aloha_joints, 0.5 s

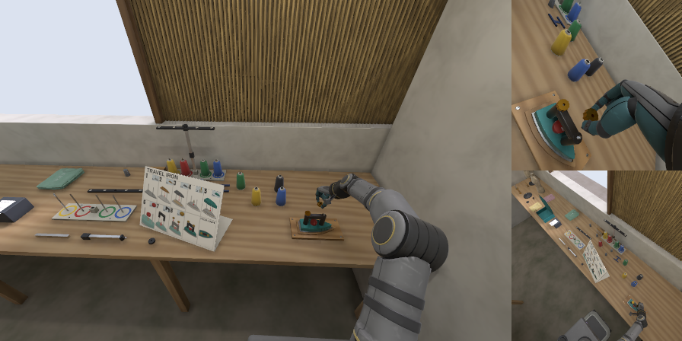R joints 32 46 24 76 12 32 -48, 627 -93 965, 0 1 -100, 94 34 1, 11, tips 13 22 104, 13 54 105, 6 37 53. Torso joints 584. Base. Camera 27 162 1575, 80 3 -59, 4 -100 0
[0.563, 0.799, 0.411, 1.323, 0.214, 0.554, -0.843, 0.14, 0.013, 0.022, 0.104, 0.013, 0.054, 0.105, 0.006, 0.037, 0.053, 0.584, 0.000, 0.000, 0.000]

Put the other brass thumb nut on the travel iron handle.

[0.596, 0.887, 0.390, 1.286, 0.219, 0.498, -0.859, 0.00, 0.015, 0.035, 0.101, 0.015, 0.042, 0.101, 0.006, 0.037, 0.053, 0.584, 0.000, 0.000, 0.000]
